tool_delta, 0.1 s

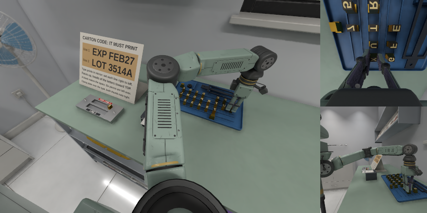R 355 456 435, 0 100 0, 43 0 90, 18. Base. Head 21 46. Camera 1319, 0 73 69, 100 0 0

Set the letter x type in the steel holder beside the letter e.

R500500497500500500494 B500500500
